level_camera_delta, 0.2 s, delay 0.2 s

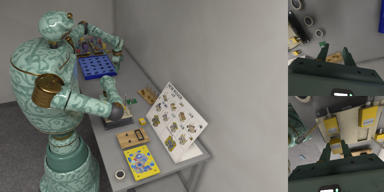R -164 904 1038, 5 99 -13, 92 0 39, 33. L -149 783 1372, 1 100 0, 13 0 99, 45. Base. Camera 1008, 4 59 80, 100 -6 0

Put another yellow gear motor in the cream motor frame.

R501505499500500500487 L500500500 B500500500
